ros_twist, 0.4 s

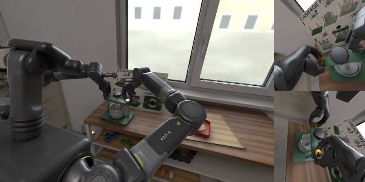R 585 -47 156, 0 -1 -100, 52 85 -1, 35, tips 14 22 124, 24 71 125, 6 72 125, -10 40 64, -21 39 58. L 586 110 155, 0 -1 -100, -96 -29 0, 35, tips 14 -22 124, 24 -72 126, 6 -72 126, -10 -41 63, -21 -39 58. Base. Camera -25 -341 539, 84 33 -43, 38 -93 3

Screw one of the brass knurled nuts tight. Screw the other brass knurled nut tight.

right_twist: {linear: {x: 0.000, y: -0.003, z: -0.001}, angular: {x: 0.01, y: -0.01, z: 0.75}}
right_gripper: {position: 0.035}
right_thumb: {thumb_x: 0.000, thumb_y: 0.000, thumb_z: 0.000}
right_index: {index_x: 0.000, index_y: 0.000, index_z: 0.000}
right_middle: {middle_x: 0.000, middle_y: 0.000, middle_z: 0.000}
right_ring: {ring_x: 0.000, ring_y: 0.000, ring_z: 0.003}
right_little: {little_x: 0.000, little_y: 0.001, little_z: 0.003}
left_twist: {linear: {x: -0.001, y: -0.001, z: 0.001}, angular: {x: 0.01, y: 0.00, z: 0.75}}
left_gripper: {position: 0.035}
left_thumb: {thumb_x: 0.000, thumb_y: 0.000, thumb_z: 0.000}
left_index: {index_x: 0.000, index_y: 0.000, index_z: 0.000}
left_middle: {middle_x: 0.000, middle_y: 0.000, middle_z: 0.000}
left_ring: {ring_x: 0.000, ring_y: 0.000, ring_z: 0.007}
left_little: {little_x: 0.000, little_y: -0.001, little_z: 0.003}
cmd_vel: {linear: {x: 0.000, y: 0.000}, angular: {z: 0.000}}
